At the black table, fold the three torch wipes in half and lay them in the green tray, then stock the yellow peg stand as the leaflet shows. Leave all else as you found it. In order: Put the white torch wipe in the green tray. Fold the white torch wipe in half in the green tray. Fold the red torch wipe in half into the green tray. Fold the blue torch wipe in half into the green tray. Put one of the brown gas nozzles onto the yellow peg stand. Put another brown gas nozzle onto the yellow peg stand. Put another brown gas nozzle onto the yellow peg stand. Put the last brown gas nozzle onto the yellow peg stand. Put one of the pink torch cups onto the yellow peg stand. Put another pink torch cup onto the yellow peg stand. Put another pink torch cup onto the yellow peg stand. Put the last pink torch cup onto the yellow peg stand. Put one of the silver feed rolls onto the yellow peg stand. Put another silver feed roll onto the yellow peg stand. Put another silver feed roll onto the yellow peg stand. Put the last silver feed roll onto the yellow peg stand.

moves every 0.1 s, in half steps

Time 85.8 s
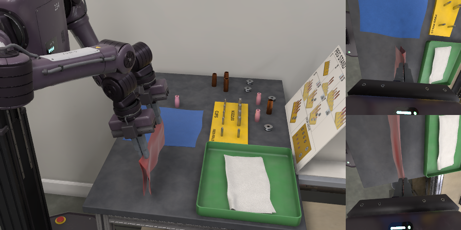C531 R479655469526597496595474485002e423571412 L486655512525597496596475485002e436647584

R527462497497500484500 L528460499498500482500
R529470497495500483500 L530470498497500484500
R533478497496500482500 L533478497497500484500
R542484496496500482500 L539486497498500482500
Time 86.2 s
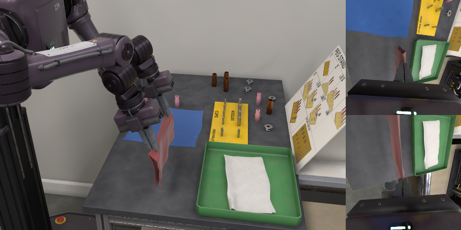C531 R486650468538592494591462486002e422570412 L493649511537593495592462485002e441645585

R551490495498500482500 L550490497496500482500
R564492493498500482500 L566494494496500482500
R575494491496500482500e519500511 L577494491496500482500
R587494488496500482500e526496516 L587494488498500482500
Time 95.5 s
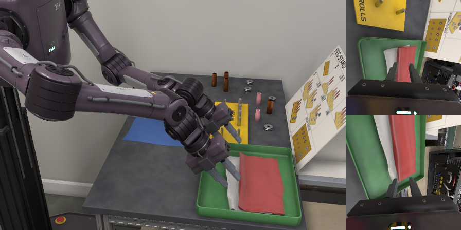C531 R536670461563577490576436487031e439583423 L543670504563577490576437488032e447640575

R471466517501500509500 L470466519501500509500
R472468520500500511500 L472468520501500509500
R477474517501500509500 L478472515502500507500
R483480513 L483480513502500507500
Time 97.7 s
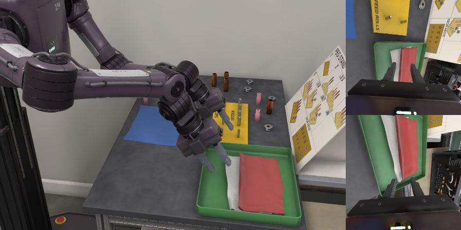C531 R529662465556582491581443487039e438578423 L536663508556582490581443487040e446641578

R481498525501500504500 L481500525500500506500
R471500539502500507500 L472502537501498509500
R465500545500500511500 L465500545503498510503
R460502552502500513500 L460502552502500511500
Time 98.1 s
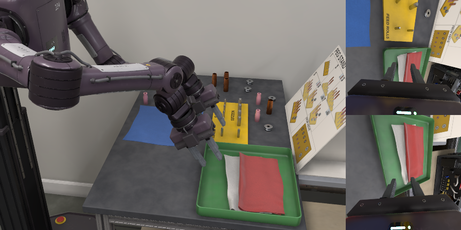C531 R522663473551586492585449486039e440578425 L530663516551586492585449487040e442644581

R459502556502500513503 L459502556502500513500
R459504556502500513500e528498529 L459504556502500513500
R459504556502500513504e529496532 L461504556504500514504
R462504554502500513500 L462504554504500514500
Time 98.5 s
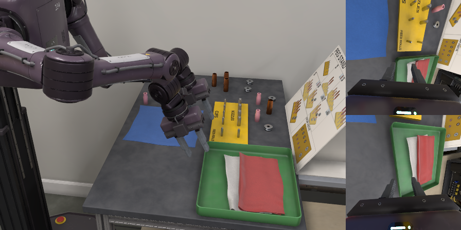C531 R515664484543590493589456486043e445578430 L522664527543590493589457486044e435648586

R464504555502500513500 L464504553502500513500
R464504553502500513500 L464506553504500514500
R464504553504500514500 L464506553504500514503e471510503
R467504552504500514500 L466506554504498514500
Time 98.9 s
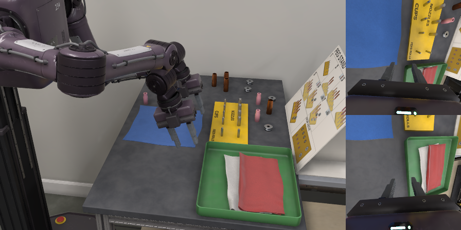C531 R506665497532595495593467485043e450579437 L513666540532595495593468485047e428650589

R469506551502500513504e526496541 L469506553502498513500
R471508551502500511500e525492543 L471506551502500511500
R471508551500500511500e522490546 L472508549502500511500
R472510549500500511500e517498542 L472512549502500511500
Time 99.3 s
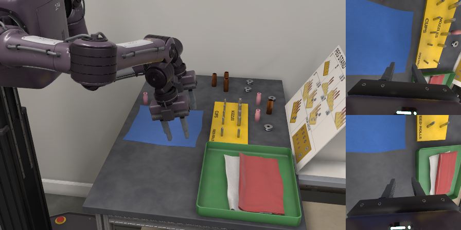C531 R500667508524597496596476485043e455578446 L507667551523597496596476485047e422652590

R472512549503500510505e518504540 L472514549503500510503
R473516548503500510500e517504542 L474516548503500510500
R474518548501500509506e517498548 L474518548503500510500
R474522548500500511500e515504548 L474522548501500509500e477504500
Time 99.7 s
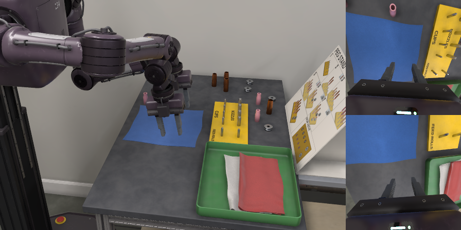C531 R495671519516599497597483484046e458577456 L502671562516599497597484485048e416653591

R476524549502500511507e514514545 L476522549501500509504
R477524547503500510500 L477524547502500511500
R480524546503500510500 L480524546503500510500
R480526546503500510500 L480528544503500510500
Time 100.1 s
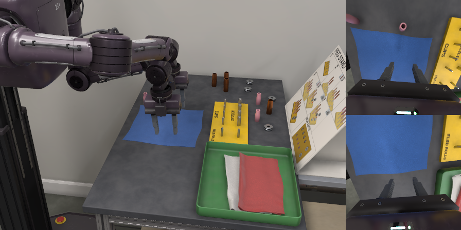C531 R490677530508600499598492484050e461581465 L498677573509600498598491484051e410654592

R480528546501500509500 L480530544503500510500
R481528542501500509503 L481528542501500509503
R485526537502500507500 L484524539501500509500
R488520528502500505500 L487520529502500507500
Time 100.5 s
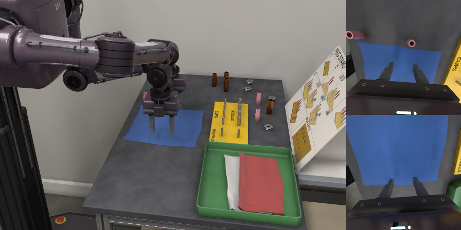C531 R487683539502600499599498484053e461586475 L494683582501600499599498484054e407654592

R491514520502500505500 L491514520502500505500
R494506511 L495506509
hold
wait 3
R497500497
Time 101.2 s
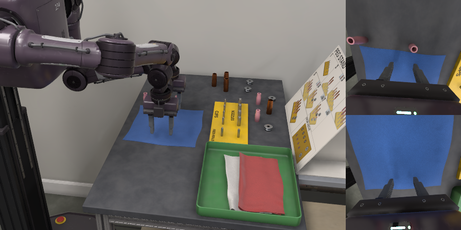C531 R486685541500600500599500484053e461588477 L494685584500600500599500484054e407654592

R498500495 L497498497
hold
L499498497
L499498497
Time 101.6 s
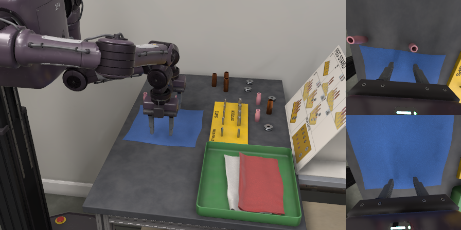C531 R486685540500600500599500484053e461588477 L494685583500600500599500484054e407654592

hold
hold
R497504497 L498504499
R495508496 L496508499
R492512497 L496510499
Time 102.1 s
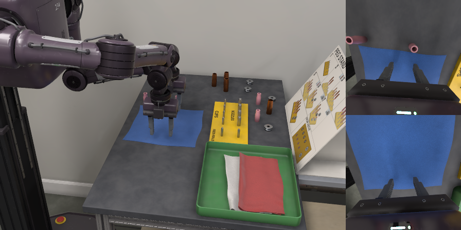C531 R486686540500600500599500484053e461589477 L493686583500600500599500484054e406654592

R492512497 L496512499
R494512498 L496512499
R494510498 L496510499
hold
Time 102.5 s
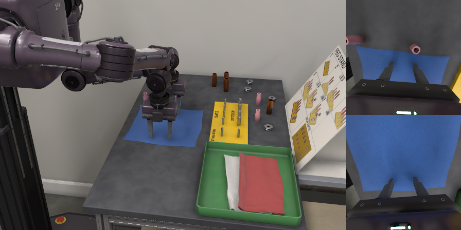C531 R485689540500600500599500484053e461591477 L493689583500600500599500484054e405654592

L499500497
R499498497
hold
L498498499
R498502499 L498500499
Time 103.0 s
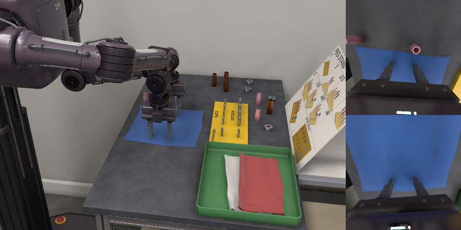C531 R485689540500600500599500484053e461591477 L493689583500600500599500484054e405654592

R498504499 L498502499
R496506499 L498504499
R496506499500498500497 L498504499
L498506499
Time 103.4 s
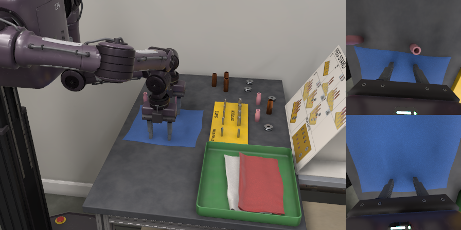C531 R485690540500600500599500484053e461591477 L493690583500600500599500484054e405654592

L498506499500500500497
R499506497500500500496
R499506497500500500495 L498506499500500500493
hold
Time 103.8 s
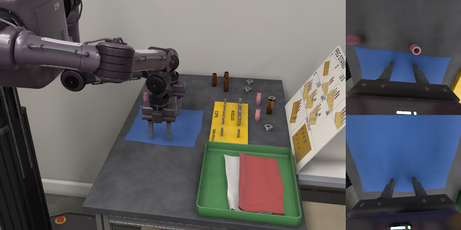C531 R485690540500600500599500484048e461591477 L493690583500600500599500484053e405654592

hold
hold
R499504497500500500495 L498504499500500500495
hold
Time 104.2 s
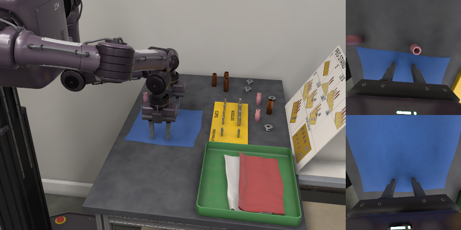C531 R485690540500600500599500484043e461591477 L493690583500600500599500484043e405654592

R496504499500500500494 L498504499500500500494
R496506499
R496504499500500500494 L496504499500500500495
hold
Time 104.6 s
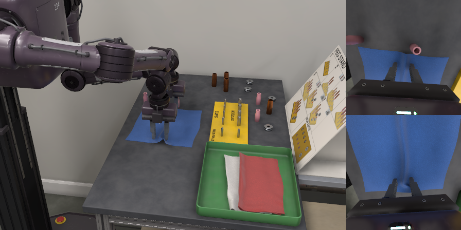C531 R485690540500600500599500484033e461591477 L493690583500600500599500484034e405654592

R499506497500500500495 L498506499500500500494
hold
R499506497500500500494 L499504497500500500495
hold
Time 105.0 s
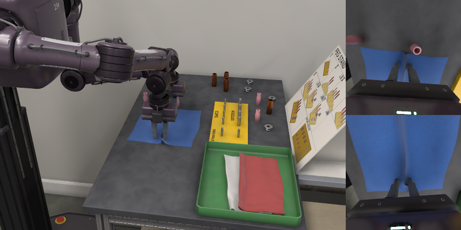C531 R485690540500600500599500484024e461591477 L493690583500600500599500484024e405654592

R499506497500500500494 L498504499500500500494
hold
R497504497500500500495 L498506499500500500495
hold
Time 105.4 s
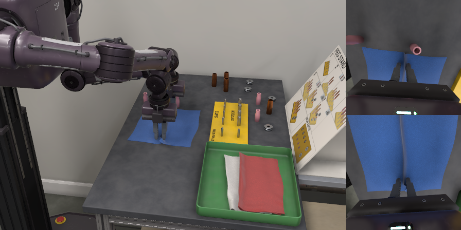C531 R485690540500600500599500485014e461591477 L493690583500600500599500484015e405654592

R499506497500500500495 L498504499500500500495
hold
R496506499500500500497 L498504499500500500497
hold
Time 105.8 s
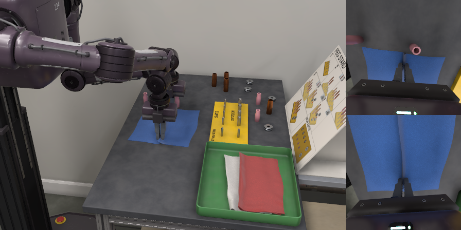C531 R485690540500600500599500485005e461591477 L493690583500600500599500484005e405654592

L496506499
hold
L496504499
hold
hold
L496506499
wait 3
L496504499
hold
hold
L496506499
hold
hold
L496504499
hold
L496506499
hold
hold
L496504499
hold
L496506499
hold
hold
L496504499
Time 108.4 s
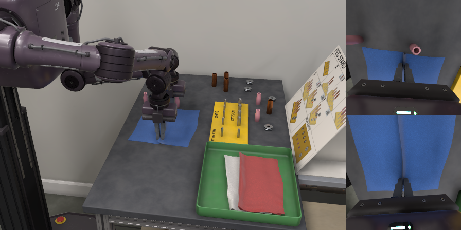C531 R485690540500600500599500485005e461591477 L493690583501600500599499484005e405654592

hold
L496506499
hold
hold
hold
L496504499
hold
hold
L496506499
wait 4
L496504499
hold
hold
L496506499
hold
hold
hold
L496504499
hold
L496506499
hold
hold
L496504499
hold
hold
R497506497500502500500
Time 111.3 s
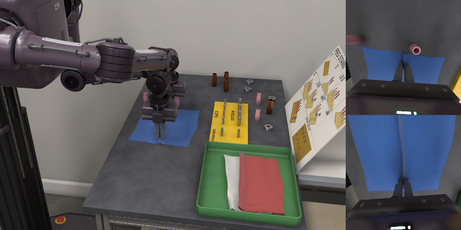C531 R485690540500600500599500485005e461591477 L493690583501600500599499484005e405654592

R499504497
L494502498
R499502497500500500495
R499500497 L492498497
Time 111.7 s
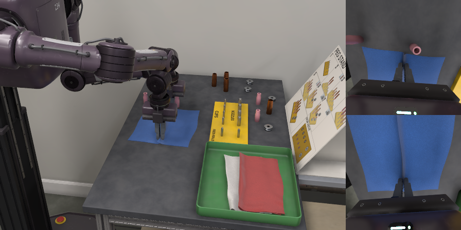C531 R486690540500600500599500484004e461591477 L493690583501600500599499484005e405654592

R499496496 L492494497
R498490493499502497500 L494488494501500498495
R496484492499502496500 L496482492
R495480490499500496500 L494480492499500497500
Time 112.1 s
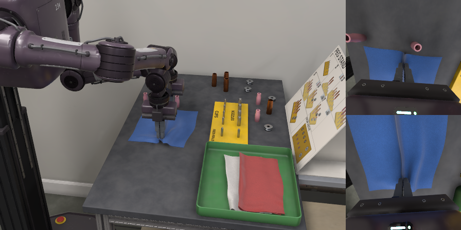C531 R486687539502600500599498483002e461590476 L492687582501600500599499484004e404654593

R495478490 L497478490499500496500
R497476490500500494500 L497476490498500493500
R499474491500500489500 L496476492499500491500
R498472493498500489500 L498474493500500489500
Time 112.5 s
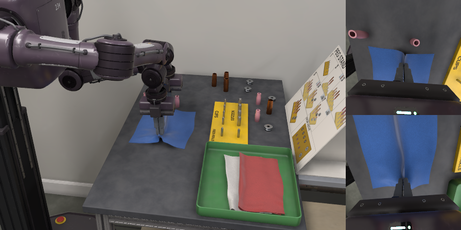C531 R485682537508600499598492483002e461587472 L492682581507600499599493484002e403654593

R496472494498500489500 L498470493498500487500
R498468493498500489500 L498466493498500487500
R499466491498500487500e501466496 L498466493498500489500
R498464493498500487500e501452503 L498464493498500489500
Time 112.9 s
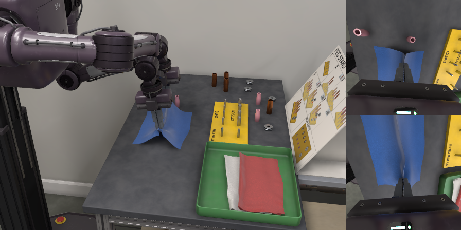C531 R485675536517599497597483484002e461582471 L492675579516599497597484484002e400654594

R498464493498500489500e501456504 L498464493498500487500
R498462493498500489500e498458499 L498462493498500487500
R499462491498500487500e497454503 L499462491498500487500
R500464489496500486500e496458501 L500462489498500487500
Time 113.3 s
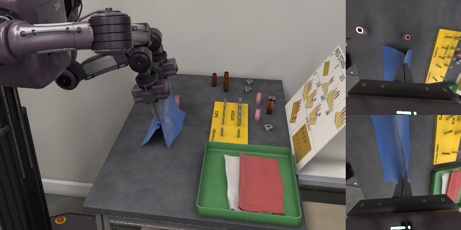C531 R486667535526596496595474484002e461571471 L492667578526596496595474485002e398654594

R500462487496500486500e496470494 L500462487498500487500
R503460484498500487500e493462495 L503460484496500486500
R507460481498500487500e490450499 L507460479496500486500
R511460476498500487500e489456490 L511460476498500487500
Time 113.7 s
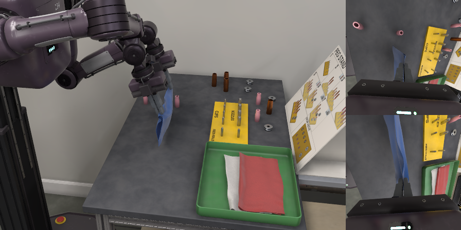C531 R487658531536593494592464485002e459562470 L494658574536593494592464486002e399654596

R514460473498500487500e489466483 L513460475498500487500
R516460472498500487500e486462486 L516460474498500487500
R514464473498500489500e484454492 L516462474498500489500
R510470478497500490500e487466493 L512470479497500490500
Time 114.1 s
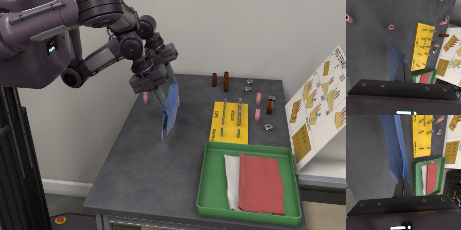C531 R491650526544590493588455485002e456553467 L498650569544590493589456486002e404654598

R508478484498500493500e492482493 L506478483498502493500
R503488491 L501488490499502496500
hold
R498498499
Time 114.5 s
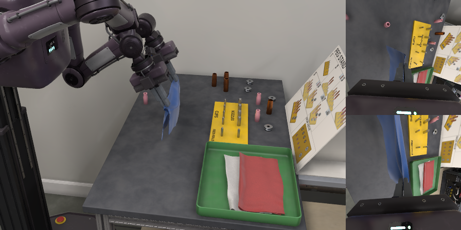C531 R492648524546589492587454486002e455550466 L499648567546588492587453486002e406654598

L498498499
hold
R499498496501500498500 L500498494
R504494482 L504494482501498498500
